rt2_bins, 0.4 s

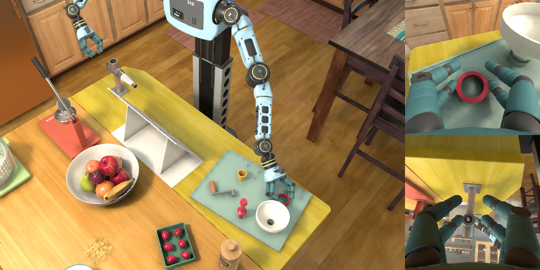R 384 -381 141, 15 69 -71, -99 13 -9, 30, tips 19 -23 131, 19 23 131, -19 23 131, -19 -23 131. L 488 784 39, 40 77 -50, 89 -46 0, 36, tips 18 26 130, 19 -25 130, -19 -32 131, -19 32 131. Base. Camera 1296 966 1360, -51 -37 -77, -60 80 1

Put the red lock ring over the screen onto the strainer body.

0 128 128 128 128 128 128 186 128 128 128 128 128 128 128 128 128 128 128 128 128 128 128 128 128 128 179 128 136 131 128 115 133 128 116 132 128 140 133 128 128 128
